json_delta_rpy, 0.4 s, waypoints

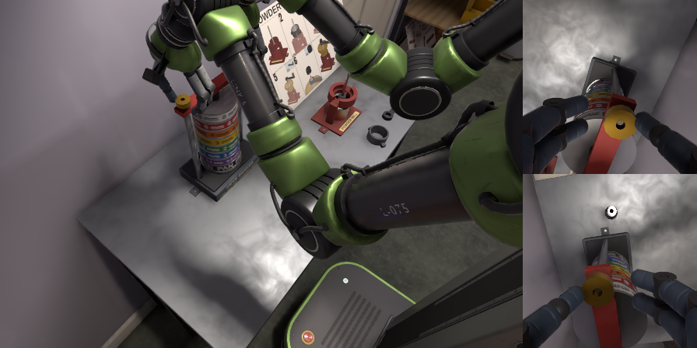R 582 -27 316, 0 0 -100, -100 5 0, 41, tips 0 -32 146, 12 27 146, -12 27 146. L 582 132 315, 0 0 -100, 97 23 0, 40, tips 0 30 145, 12 -27 146, -12 -27 147. Base. Camera 170 432 785, 34 -45 -82, -78 -62 2

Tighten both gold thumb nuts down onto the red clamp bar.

{"right": {"position": {"x": -4.6, "y": -9.0, "z": 0.1}, "rotation": {"roll": 0.0, "pitch": 0.1, "yaw": -0.1}, "grip": 0.21, "thumb": {"thumb_x": 0.0, "thumb_y": 9.3, "thumb_z": -2.0}, "index": {"index_x": 0.0, "index_y": 0.2, "index_z": 0.0}, "middle": {"middle_x": 0.0, "middle_y": 0.1, "middle_z": -0.1}}, "left": {"position": {"x": -2.1, "y": -10.7, "z": 0.0}, "rotation": {"roll": 0.0, "pitch": -0.1, "yaw": -0.3}, "grip": 0.20, "thumb": {"thumb_x": 0.0, "thumb_y": -8.5, "thumb_z": -1.0}, "index": {"index_x": 0.0, "index_y": 0.2, "index_z": 0.0}, "middle": {"middle_x": 0.0, "middle_y": 0.1, "middle_z": 0.3}}, "base": {"forward": 0.0, "left": 0.2, "turn_left": 0.0}}
